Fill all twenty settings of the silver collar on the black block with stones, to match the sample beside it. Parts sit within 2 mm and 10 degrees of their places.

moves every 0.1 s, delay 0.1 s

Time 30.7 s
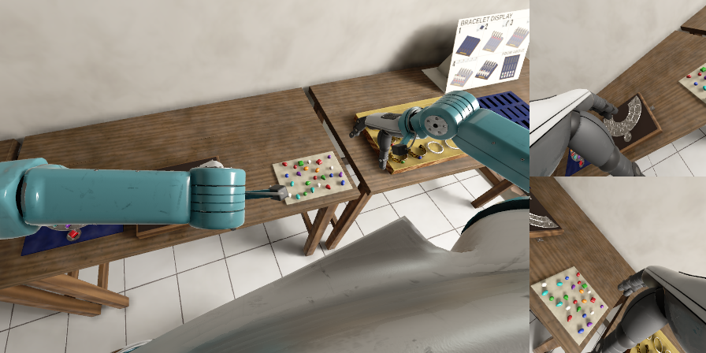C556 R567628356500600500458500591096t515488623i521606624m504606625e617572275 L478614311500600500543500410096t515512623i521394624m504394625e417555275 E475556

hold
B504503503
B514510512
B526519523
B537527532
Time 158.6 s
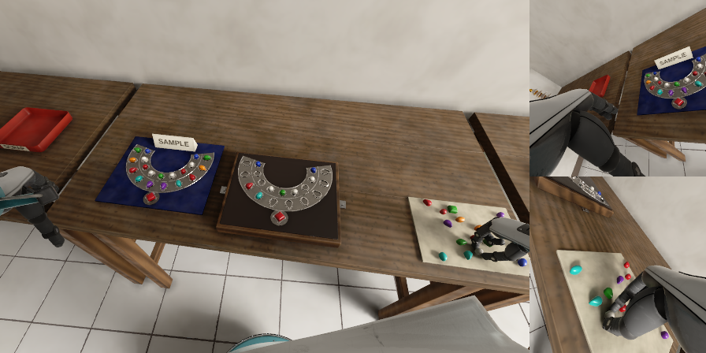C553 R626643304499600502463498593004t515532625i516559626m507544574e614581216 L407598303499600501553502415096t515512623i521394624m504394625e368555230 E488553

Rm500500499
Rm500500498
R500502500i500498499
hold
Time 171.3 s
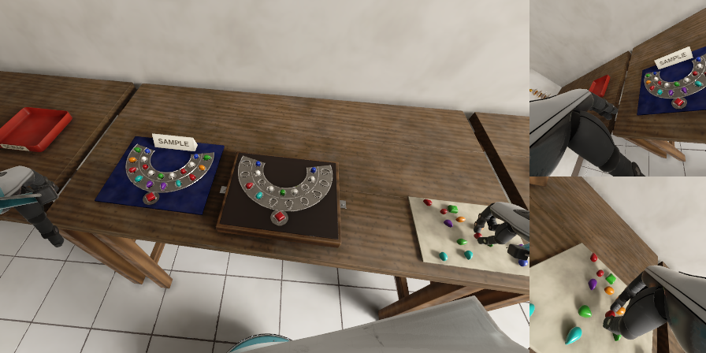C553 R626638312501600501514499599003t515533624i516559626m507544572e611584217 L407598303499600501553502415096t515512623i521394624m504394625e368555230 E488553

R482493506500497500500
R467494511500496500500
R455492515500496501500
R449491517500495501500
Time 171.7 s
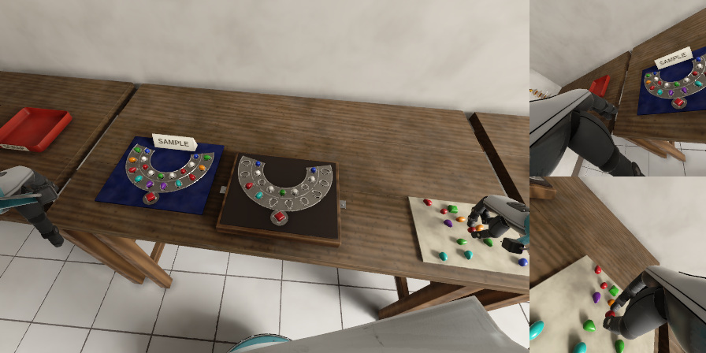C553 R617635315501600501509499600003t515533624i516559626m507544572e610586219 L407598303499600501553502415096t515512623i521394624m504394625e368555230 E488553

R447490517500494500500
R446489517500494500500
R445489518500493500500e492515527
R445489518500492501500e491515531
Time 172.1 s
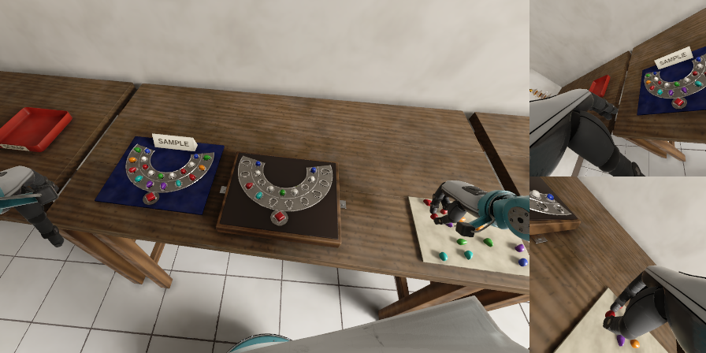C553 R594631322501600501501499600003t515533624i516559626m507544572e608592229 L407598303499600501553502415096t515512623i521394624m504394625e368555230 E488553

R446491518500491501500
R446493518500491500500
R446495518500490500500
R446497518500489501500
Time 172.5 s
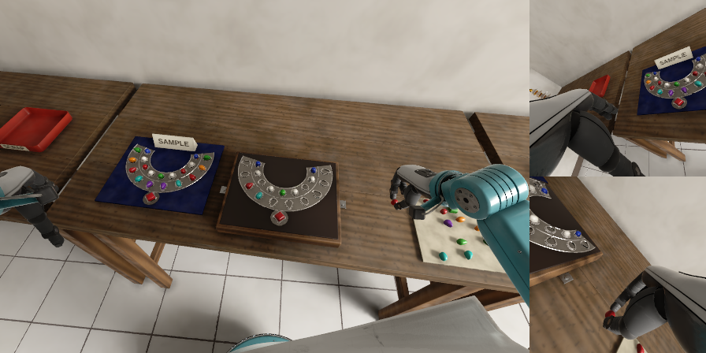C553 R571627330501600501489499599003t515533624i516559626m507544572e603598244 L407598303499600501553502415096t515512623i521394624m504394625e368555230 E488553

R446499518500489501500
R445500518500488501500
R445500517500487501500
R446500517501487500500
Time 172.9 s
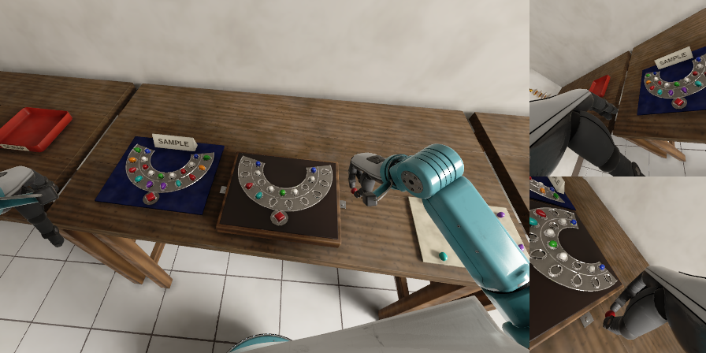C553 R549627337500600501472499596003t515533624i516559626m507544572e593602259 L407598303499600501553502415096t515512623i521394624m504394625e368555230 E488553

R451502516501487500500
R460504513500486501500
R472506509500487501500
R483508506500490501500
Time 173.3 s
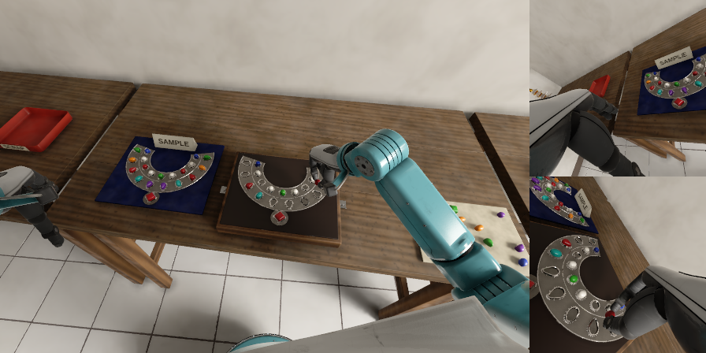C553 R530628344500600501454499589003t515533624i516559626m507544572e585603269 L407598303499600501553502415096t515512623i521394624m504394625e368555230 E488553

R491507503500494501500
R497504501
R500501500501499500500
hold
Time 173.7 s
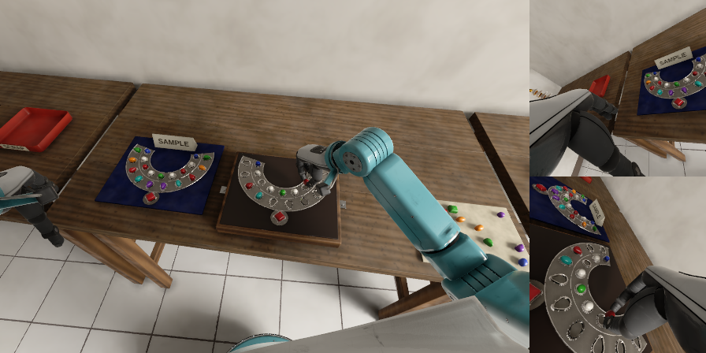C553 R526631345499600501447499585003t515533624i516559626m507544572e584602270 L407598303499600501553502415096t515512623i521394624m504394625e368555230 E488553

hold
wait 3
R500504499
R500508499
R500509499
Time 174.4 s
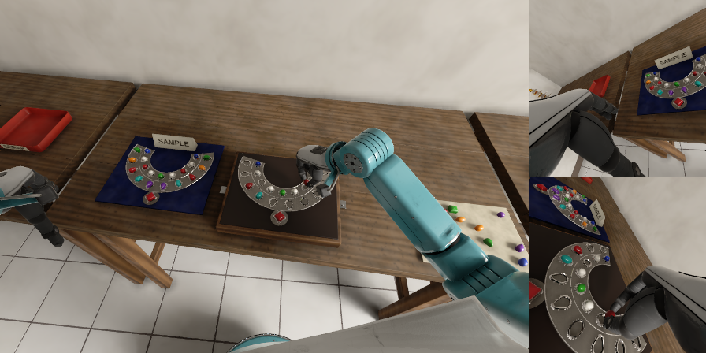C553 R526632345499600502447498585003t515533624i516559626m507544572e584603270 L407598303499600501553502415096t515512623i521394624m504394625e368555230 E488553

R500508499
R500506500
R500505500
R500504500
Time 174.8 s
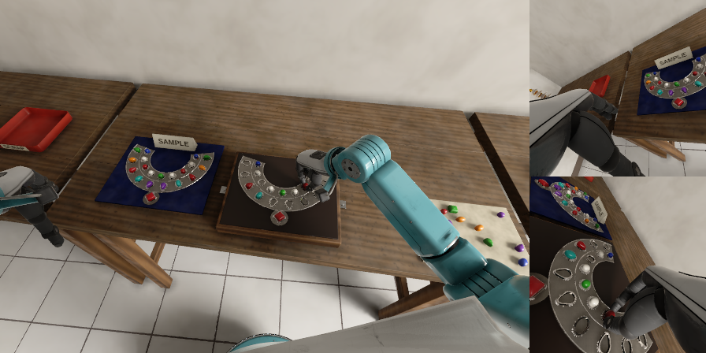C553 R526635345499600502447498585003t515533624i516559626m507544572e584603269 L407598303499600501553502415096t515512623i521394624m504394625e368555230 E488553

R500503500
hold
R500501500
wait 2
R500500500t500501500i500499500
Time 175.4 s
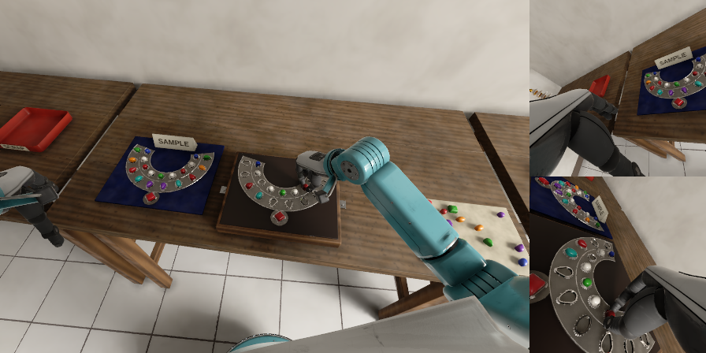C553 R526635345499600502447498585003t515533624i516559626m507544572e584603269 L407598303499600501553502415096t515512623i521394624m504394625e368555230 E488553

Rt500499500i500499500
Ri500501500
R500499500t500498500i500502500
R500496500t500498500i500503500
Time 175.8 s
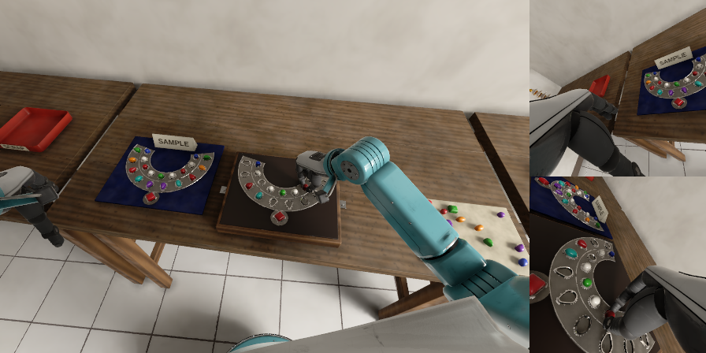C553 R526635344499600502447498585005t515532625i516560626m507544572e584603269 L407598303499600501553502415096t515512623i521394624m504394625e368555230 E488553

R501491500500499500500t500497500i499504500
R505486497499496500500t500497500i499504500m500500501
R511483493499492500500
R526485485500487500500m500500502
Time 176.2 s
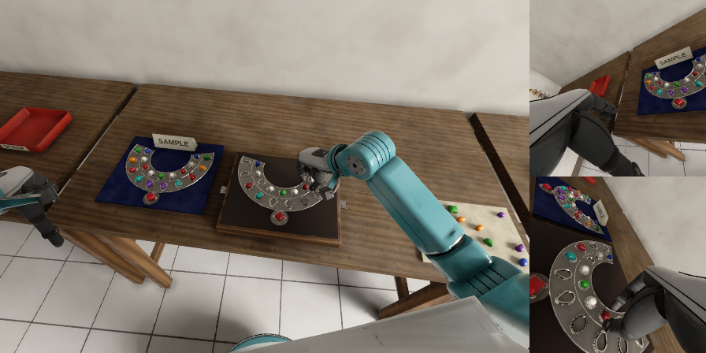C553 R529630343499600501442499582010t515529625i515564626m507544573e587601270 L407598303499600501553502415096t515512623i521394624m504394625e368555230 E488553

R540489477500483500500i500501500e545482482
R548494473500481500500e550477475
R549498472499481500500e549472473
R549500472499481500500e545468472
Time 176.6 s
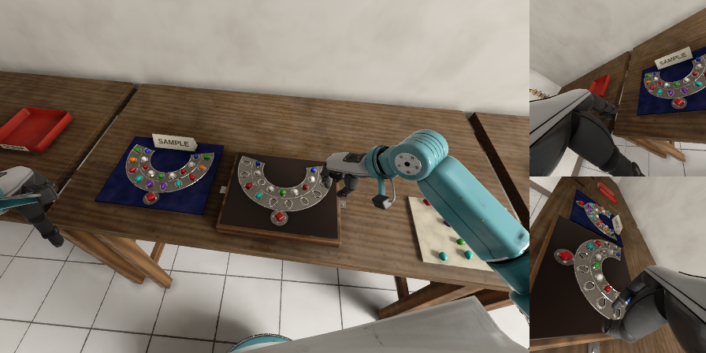C553 R547627333499600501424499564011t515529625i515565626m507544574e607592261 L407598303499600501553502415096t515512623i521394624m504394625e368555230 E488553

R549500472499481500500e540466472
R550501471500481500500e533467472
R549501472500481500500e526471473
R549500472499481500500e518476475
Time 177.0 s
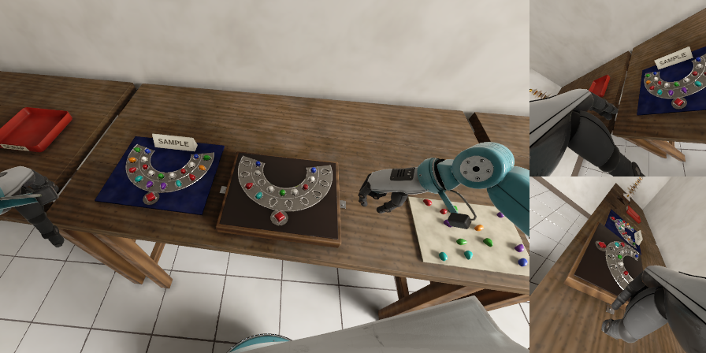C553 R567627321499600501409498541011t515529625i515565626m507544574e621579249 L407598303499600501553502415096t515512623i521394624m504394625e368555230 E488553

R550500472499481500500
R550501471499481500500
R550502471499482500500
R550504472499482499500
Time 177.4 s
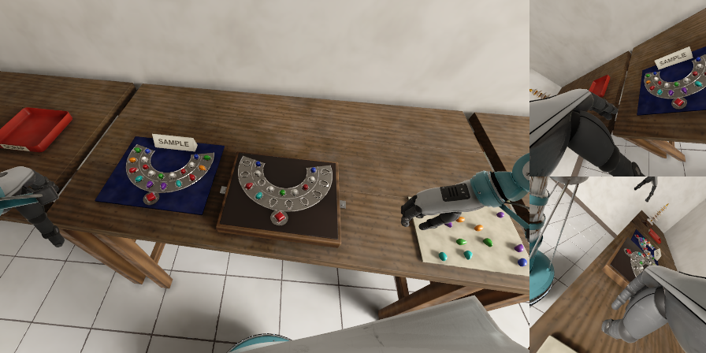C553 R587627309498600501401498515011t515529625i515565626m507544574e625573239 L407598303499600502553502415096t515512623i521394624m504394625e368555230 E488553

R547507473499483499500
R535513480499486499500
R521516487499490499500
R510512494
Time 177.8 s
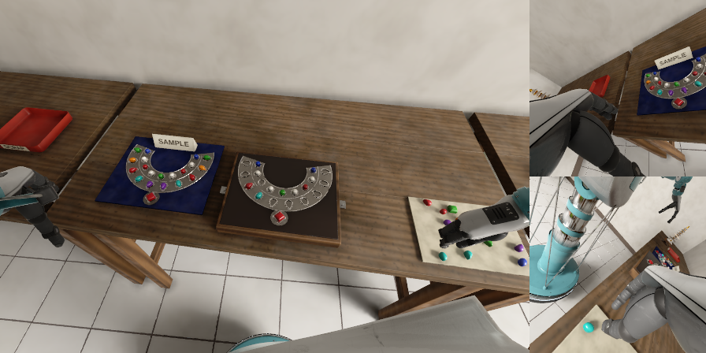C553 R602631301498600501400498495011t515529625i515565626m507544574e625571237 L407598303499600501553502415096t515512623i521394624m504394625e368555230 E488553

hold
hold
R500500500500500500500
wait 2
R500509501
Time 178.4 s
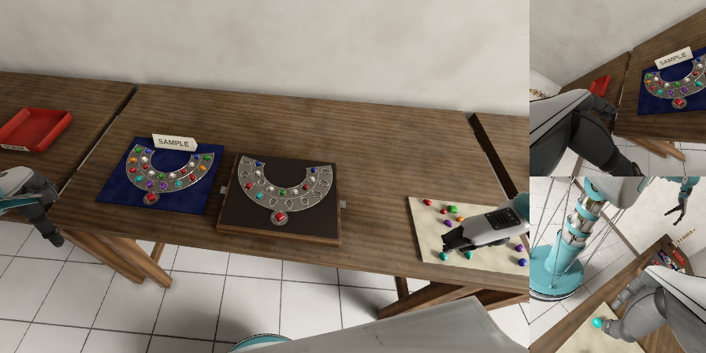C553 R603633300498600500400498494011t515529625i515565626m507544574e625571237 L407598303499600501553502415096t515512623i521394624m504394625e368555230 E488553

R500517502500501500500
R500519502
R500517501500501500500
R500513501
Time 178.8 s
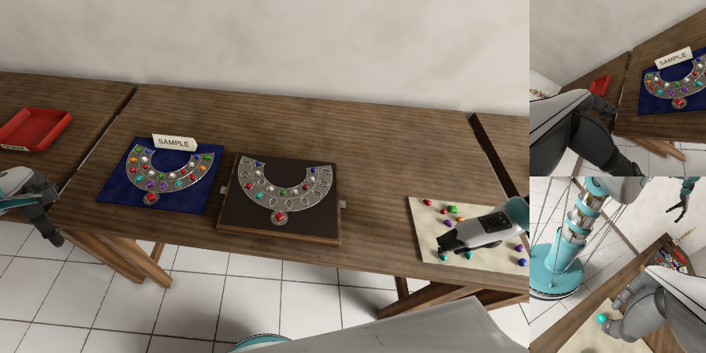C553 R603639301498600500400498495011t515529625i515565626m507544574e624574238 L407598303499600501553502415096t515512623i521394624m504394625e368555230 E488553

R500510500
R500507500
R500504500
R500502500
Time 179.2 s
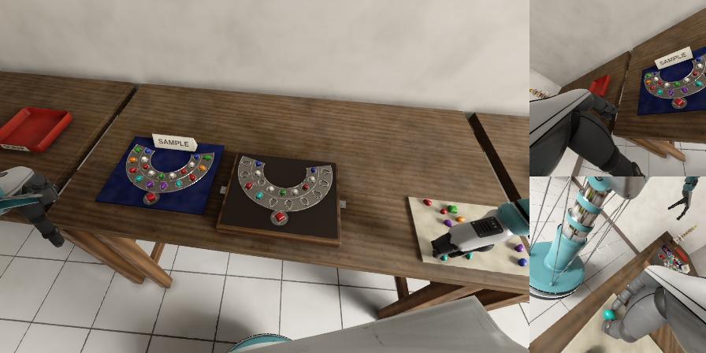C553 R603643301498600500400498495011t515529625i515565626m507544574e623575239 L407598303499600501553502415096t515512623i521394624m504394625e368555230 E488553

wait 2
Rt500506500i500494500
hold
Ri501494500
Rt500506500i501493500
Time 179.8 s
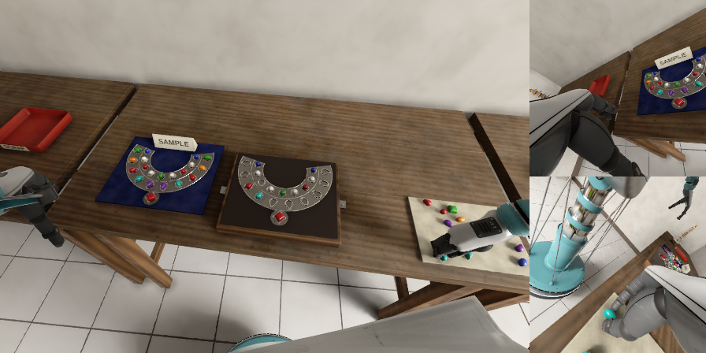C553 R603643301499600500400499495005t515532625i515560626m507544574e624575239 L407598303499600501553502415096t515512623i521394624m504394625e368555230 E488553

Rt501506500i501494500
Rt500503499i500497499
Rm499499499
R500503500m499499498
